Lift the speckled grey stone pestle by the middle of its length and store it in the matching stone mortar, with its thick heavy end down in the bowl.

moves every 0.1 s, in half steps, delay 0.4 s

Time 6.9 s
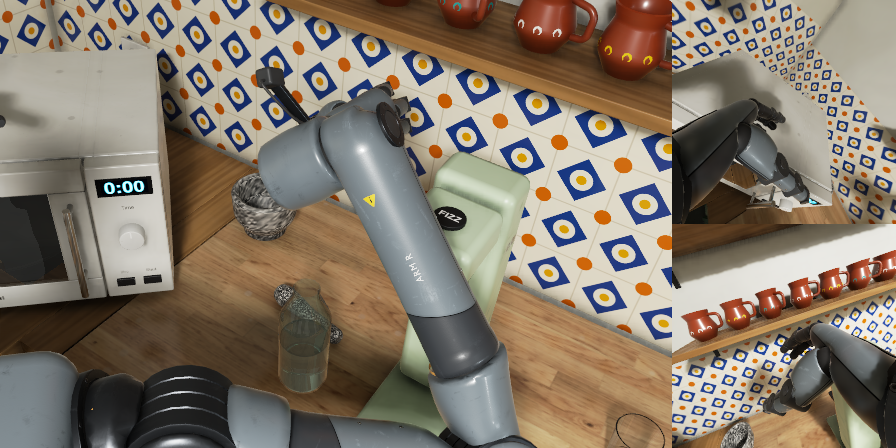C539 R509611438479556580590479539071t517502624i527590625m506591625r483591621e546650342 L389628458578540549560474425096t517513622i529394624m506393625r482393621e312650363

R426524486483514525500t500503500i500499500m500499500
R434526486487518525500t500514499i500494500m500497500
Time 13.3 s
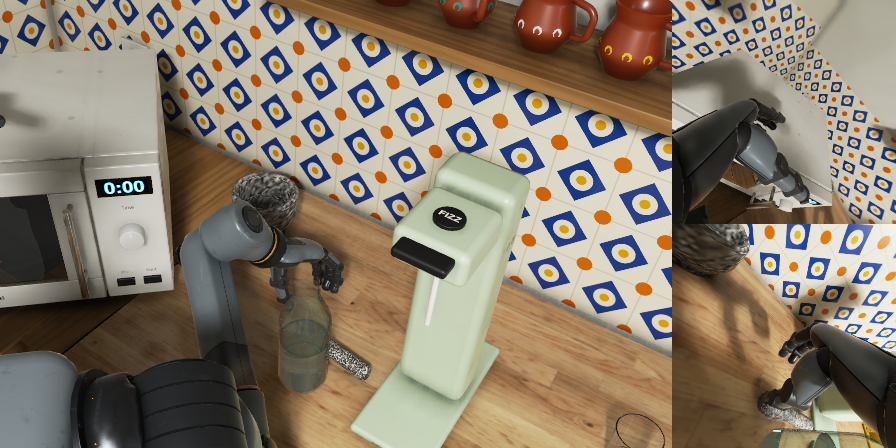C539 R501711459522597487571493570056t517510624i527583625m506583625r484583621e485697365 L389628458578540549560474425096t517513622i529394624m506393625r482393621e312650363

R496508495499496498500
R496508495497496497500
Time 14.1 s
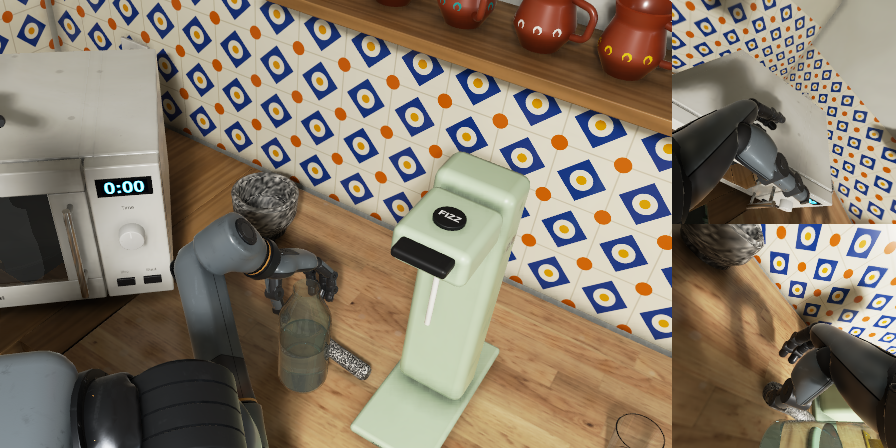C539 R499714456525596486567493574056t517510624i527583625m506583625r484583621e486699362 L389628458578540549560474425096t517513622i529394624m506393625r482393621e312650363

R499510496500498500500
R499510498
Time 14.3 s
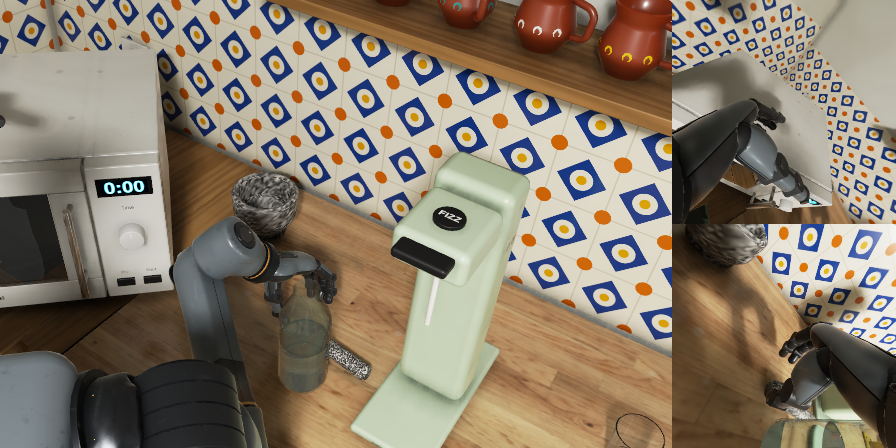C539 R498715455526596486566493575056t517510624i527583625m506583625r484583621e486699360 L389628458578540549560474425096t517513622i529394624m506393625r482393621e312650363

R499512498
R499512498
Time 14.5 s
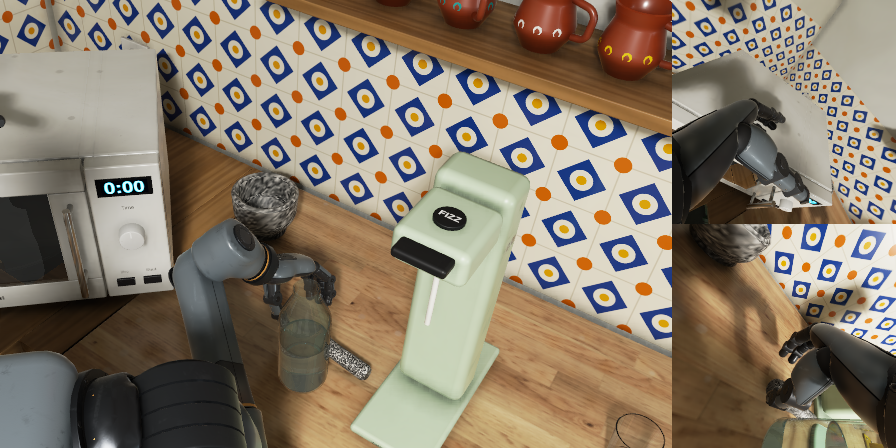C539 R498717455526595486565493576056t517510624i527583625m506583625r484583621e486699360 L389628458578540549560474425096t517513622i529394624m506393625r482393621e312650363

R499510498
R500510500
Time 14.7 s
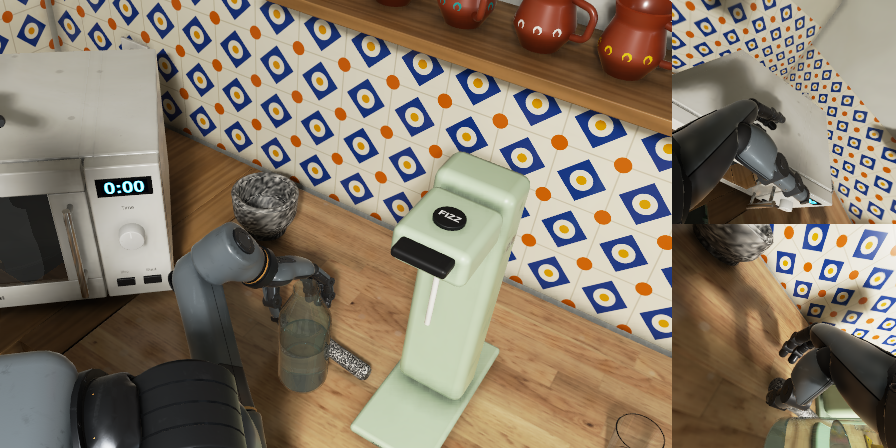C539 R498718455527595486565493576056t517510624i527583625m506583625r484583621e486699359 L389628458578540549560474425096t517513622i529394624m506393625r482393621e312650363

R500510500
R500512500
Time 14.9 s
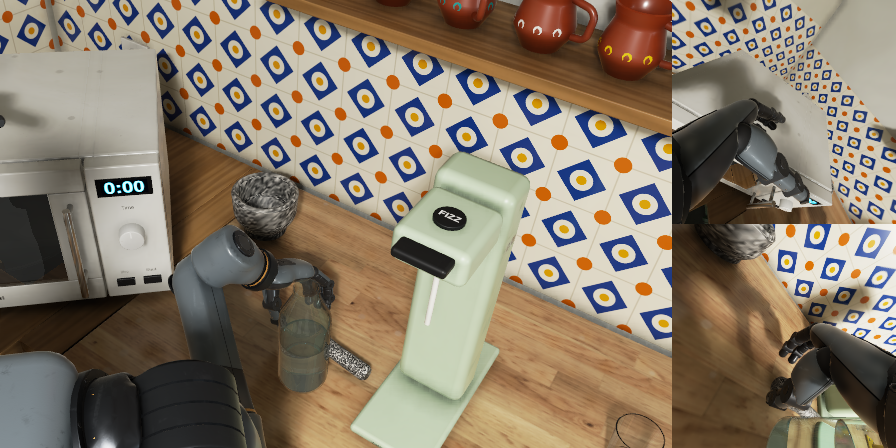C539 R498719455527595486565493576056t517510624i527583625m506583625r484583621e486699359 L389628458578540549560474425096t517513622i529394624m506393625r482393621e312650363

R500512500
R500510500
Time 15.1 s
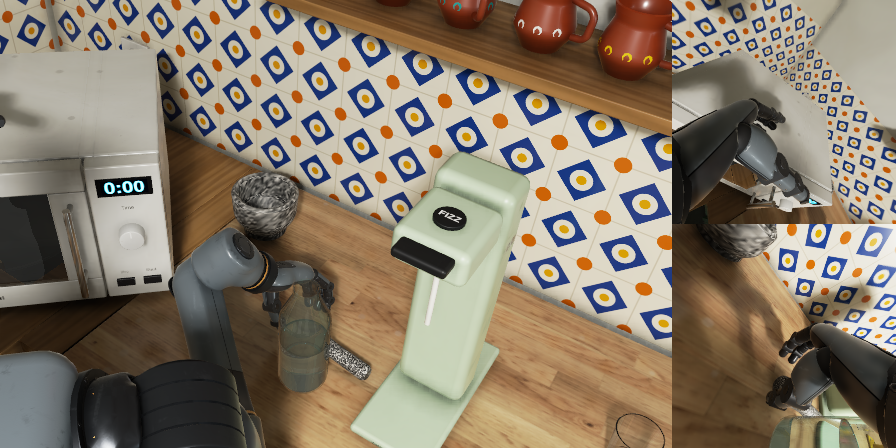C539 R498720455527595486565493576056t517510624i527583625m506583625r484583621e486700358 L389628458578540549560474425096t517513622i529394624m506393625r482393621e312650363

R500506500
R499504498
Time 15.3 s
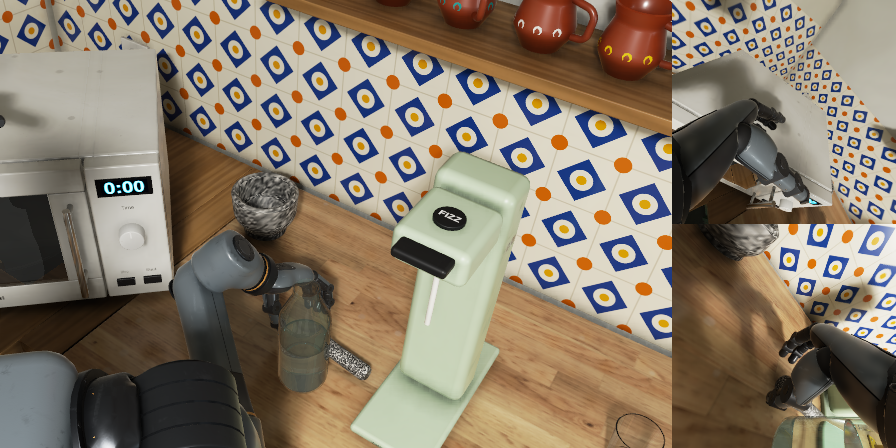C539 R498721455527595486565493576056t517510624i527583625m506583625r484583621e486700358 L389628458578540549560474425096t517513622i529394624m506393625r482393621e312650363

hold
R500500500
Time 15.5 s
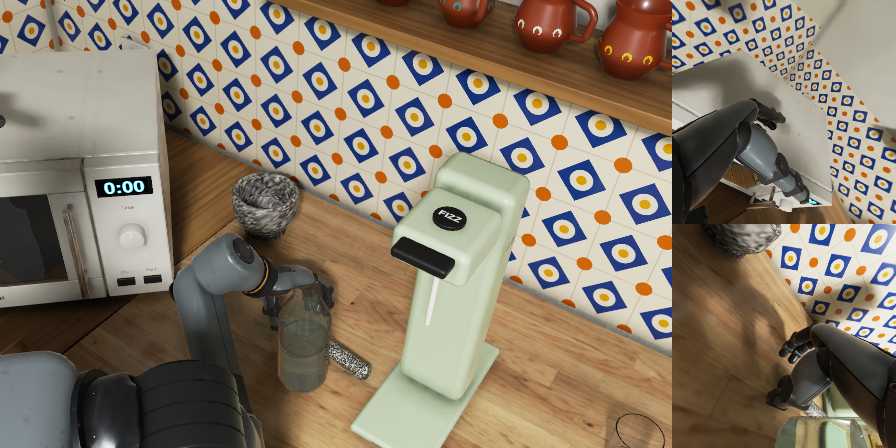C539 R498722455527595486565493576056t517510624i527583625m506583625r484583621e486700358 L389628458578540549560474425096t517513622i529394624m506393625r482393621e312650363

hold
R502500499499500496500
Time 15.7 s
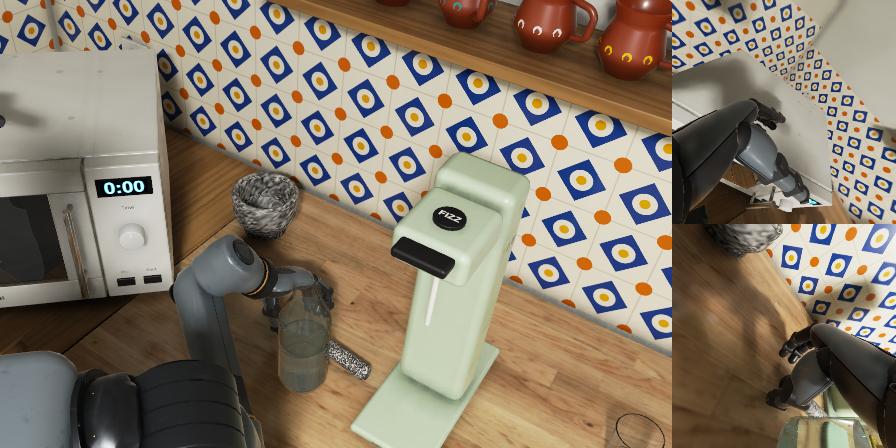C539 R498723455527595486565493576056t517510624i527583625m506583625r484583621e486700357 L389628458578540549560474425096t517513622i529394624m506393625r482393621e312650363

R503500495496500493500
R504500492491500492500
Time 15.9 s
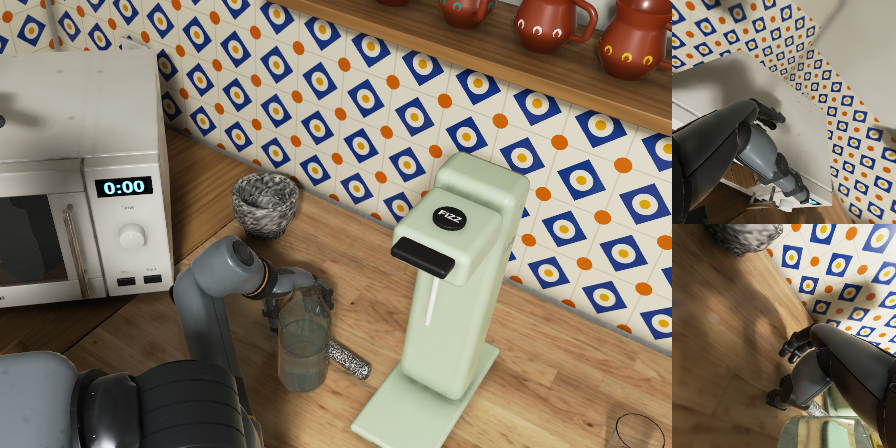C539 R498723454527595486565493576056t517510624i527583625m506583625r484583621e486700357 L389628458578540549560474425096t517513622i529394624m506393625r482393621e312650363

R504500492491500490500
R504500494490500489500
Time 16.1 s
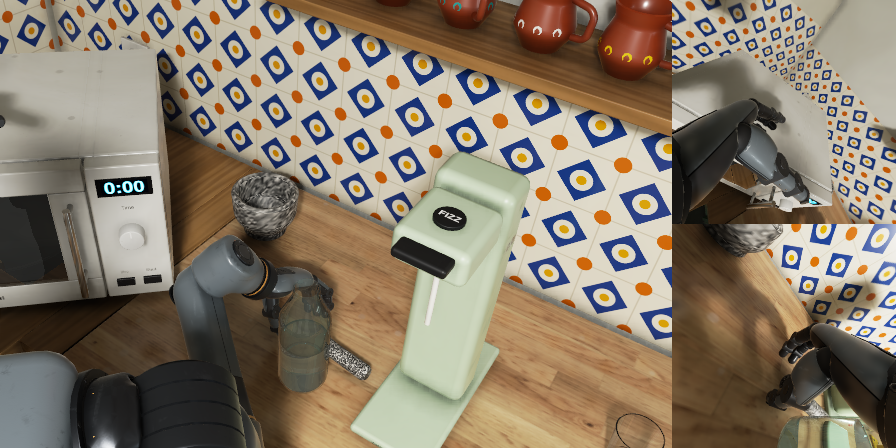C539 R498723455527595486565493576056t517510624i527583625m506583625r484583621e486700357 L389628458578540549560474425096t517513622i529394624m506393625r482393621e312650363

R504500494489500487500
R504500494490500489500
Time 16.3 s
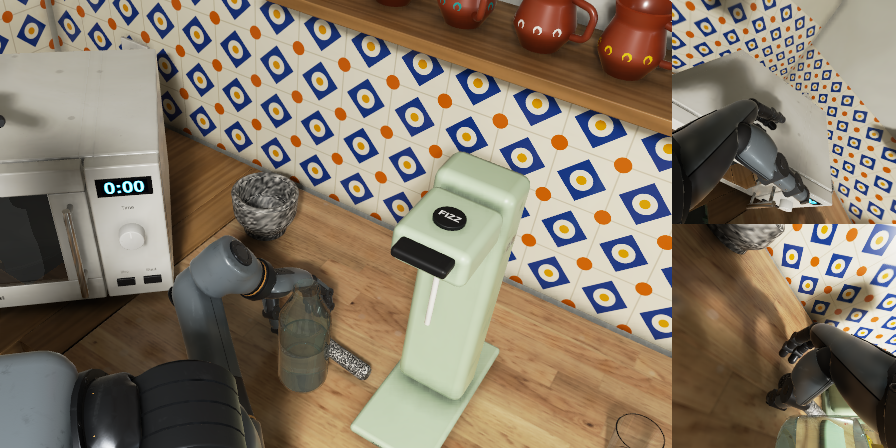C539 R498723454530594484564493576056t517510624i527583625m506583625r484583621e486700357 L389628458578540549560474425096t517513622i529394624m506393625r482393621e312650363

R504500494491500490500
R506500494493500492500
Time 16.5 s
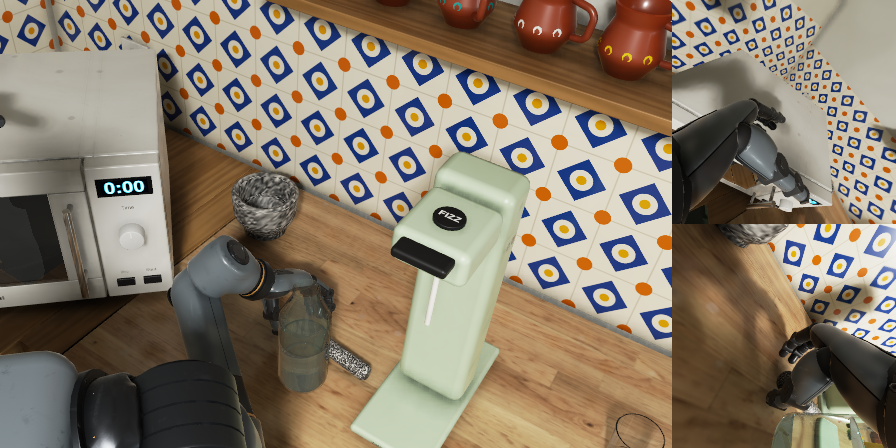C539 R499723453533592481564493577056t517510624i527583625m506583625r484583621e486700358 L389628458578540549560474425096t517513622i529394624m506393625r482393621e312650363

R506500494496500495500
R506500494497500497500
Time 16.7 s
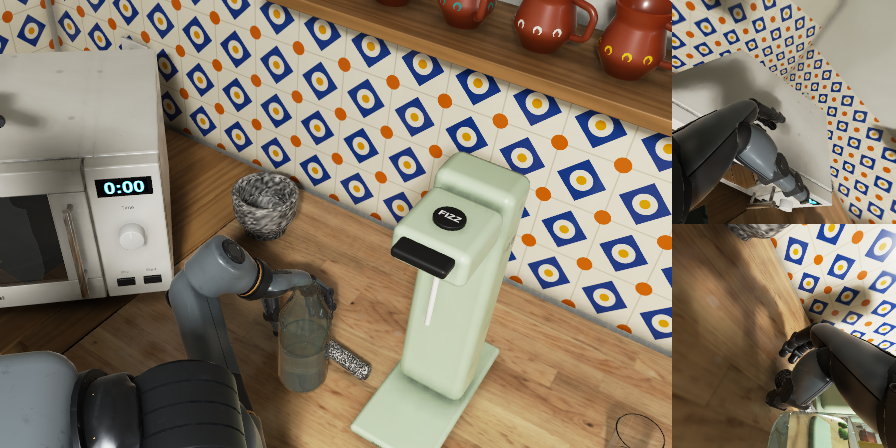C539 R500723452538590477564493577056t517510624i527583625m506583625r484583621e487699359 L389628458578540549560474425096t517513622i529394624m506393625r482393621e312650363

R508500493
hold
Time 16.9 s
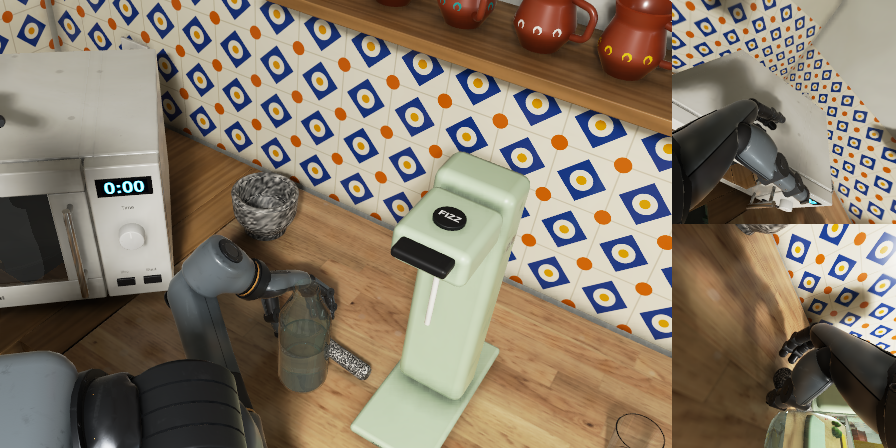C539 R500723452541588474563493577056t517510624i527583625m506583625r484583621e487699360 L389628458578540549560474425096t517513622i529394624m506393625r482393621e312650363

R503500497
hold
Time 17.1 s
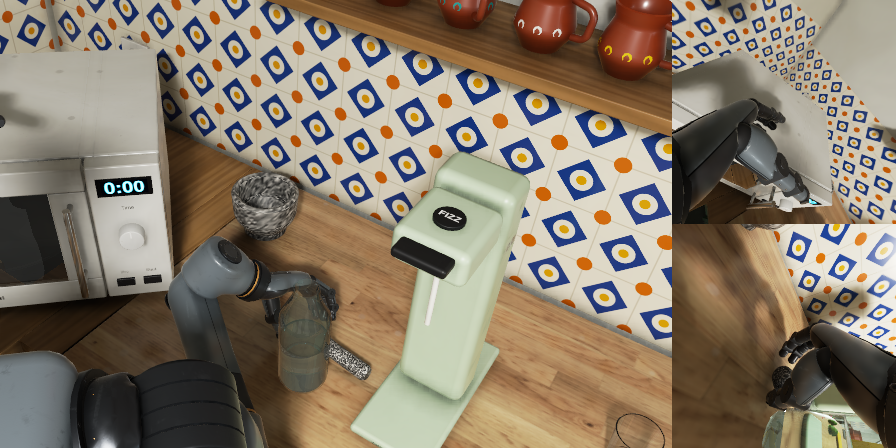C539 R501723451542587474563493577056t517510624i527583625m506583625r484583621e487699360 L389628458578540549560474425096t517513622i529394624m506393625r482393621e312650363

hold
Rm500499500
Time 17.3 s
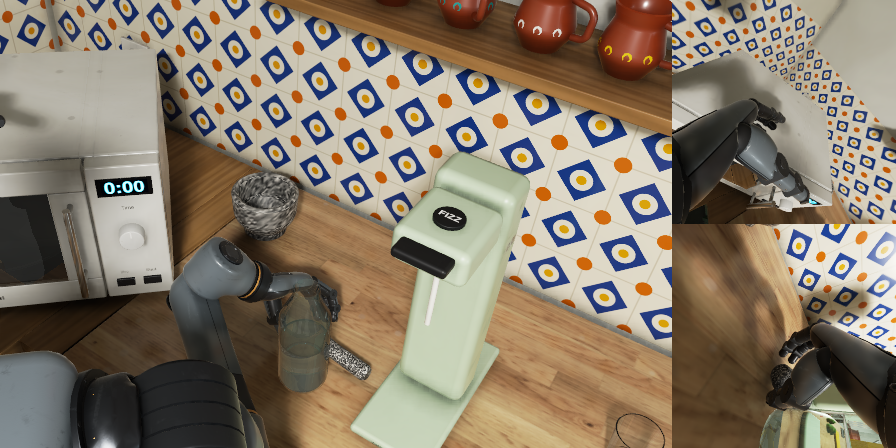C539 R502723450543586473563493577056t517510624i527583625m506583625r484583621e488699360 L389628458578540549560474425096t517513622i529394624m506393625r482393621e312650363

Rt500505500i500496500m500495500r500495500
hold
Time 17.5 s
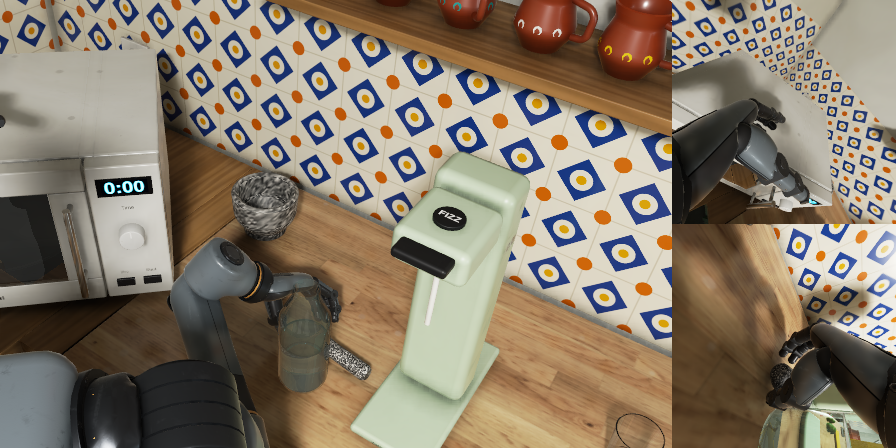C539 R502723450543586473563493577056t517510624i527583625m506583625r484583621e488699359 L389628458578540549560474425096t517513622i529394624m506393625r482393621e312650363

Ri500495500m500495500r500495500
Rt500504500i500495500m500495500r500495500
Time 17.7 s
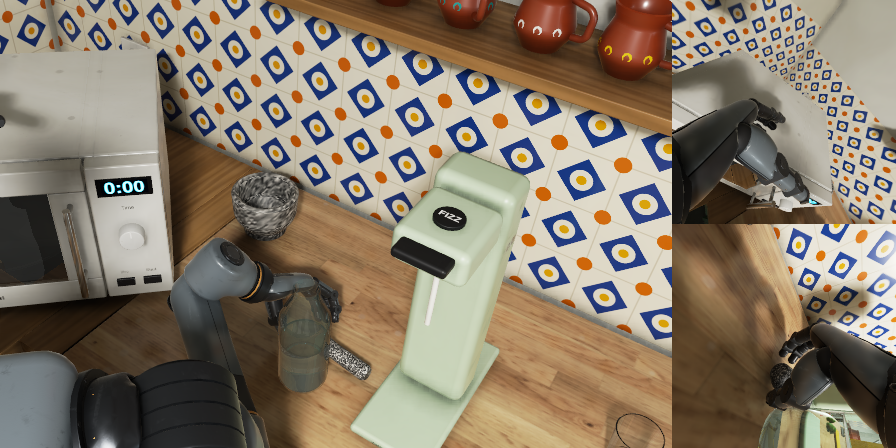C539 R502723450543586473563493577056t517510624i527583625m506583625r484583621e488699359 L389628458578540549560474425096t517513622i529394624m506393625r482393621e312650363

Rt500504500i499495500m500495500r500495500
Rt500499500i499494500m500495500r500495500
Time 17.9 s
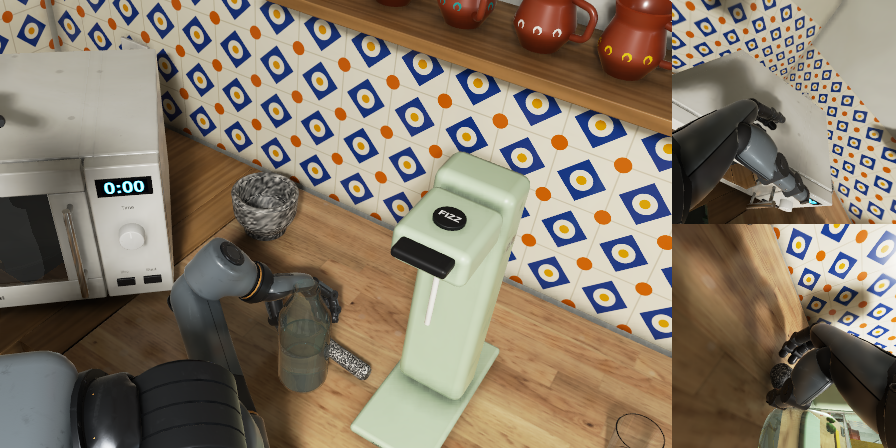C539 R502723450543586473563493577054t517511624i527582625m506582625r484582621e488699359 L389628458578540549560474425096t517513622i529394624m506393625r482393621e312650363

Ri499494500m500495500r500495500
Ri499494500m500495500r500494500
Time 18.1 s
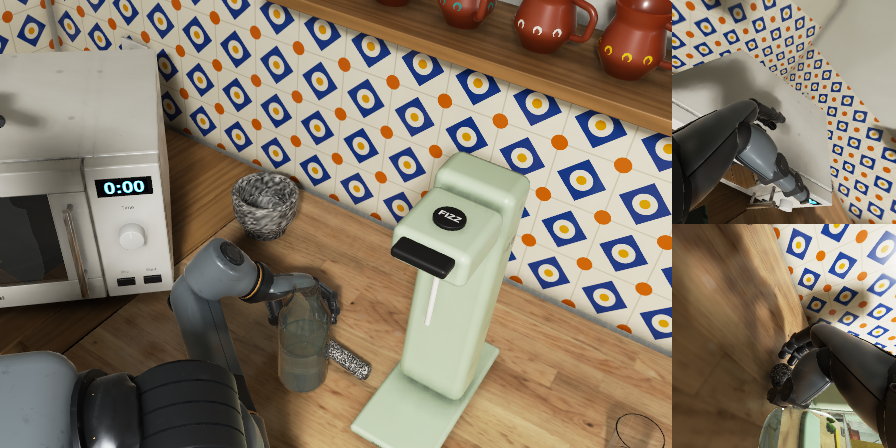C539 R502723450543586473563493577047t517514624i526578625m506577625r485578621e488699359 L389628458578540549560474425096t517513622i529394624m506393625r482393621e312650363

R500500500i499494500m500495500r500495500
Ri499494500m500495500r500494500
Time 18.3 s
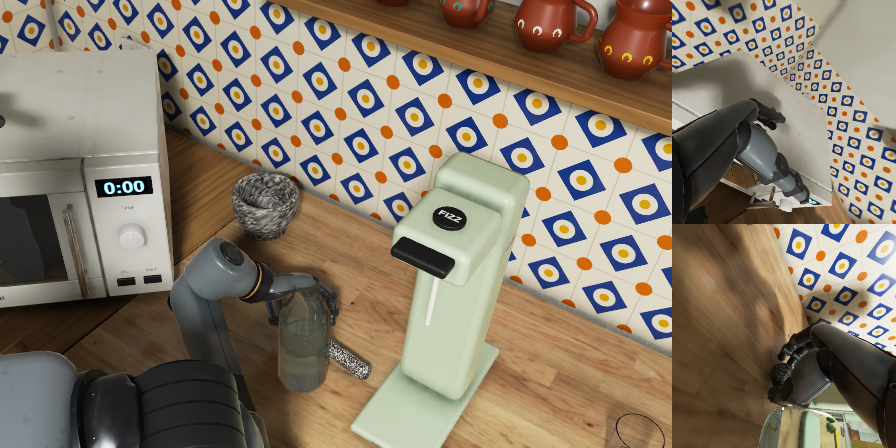C539 R502723450543586473563493577042t517516624i526575625m506574625r485574621e488699359 L389628458578540549560474425096t517513622i529394624m506393625r482393621e312650363

Ri499494500m500495500r501494500
Ri499493500m500495500r501494500
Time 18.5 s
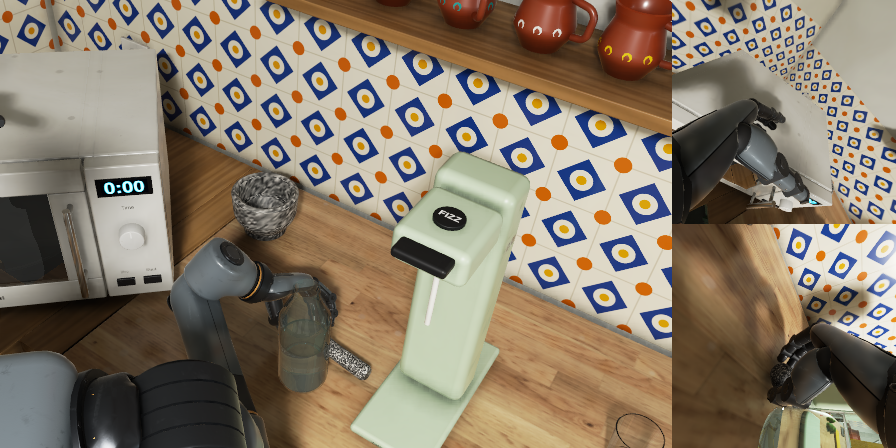C539 R502723450543586473563493577040t517514624i526571625m506571625r485571621e488699359 L389628458578540549560474425096t517513622i529394624m506393625r482393621e312650363

Ri499493500m500500499r501494500
Ri499493500r501494500
